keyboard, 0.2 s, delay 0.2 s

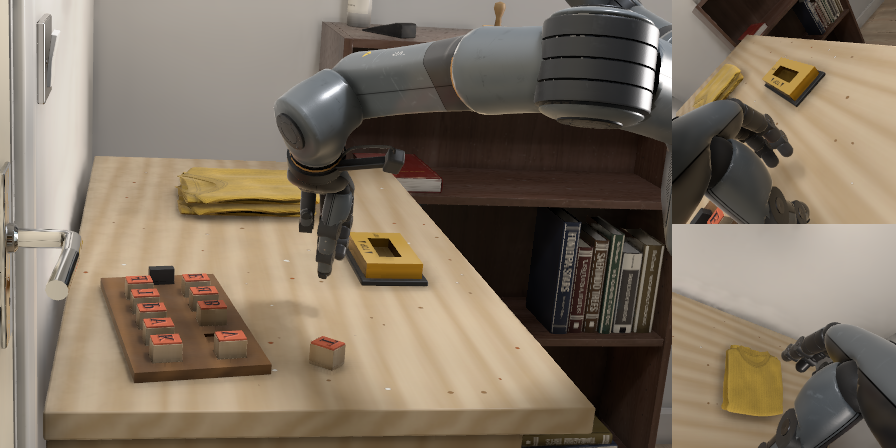R 110 102 1750, 0 100 0, -97 0 25, 96, tips 17 -13 122, 29 106 123, 6 107 125, -18 107 121. L 19 402 1275, -2 100 4, -12 4 -99, 46, tips 16 -15 123, 26 -78 125, 6 -78 124, -13 -40 67. Camera 500, 2 27 96, 100 -7 0

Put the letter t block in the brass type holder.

L> f1 s17 k1 e18 x1
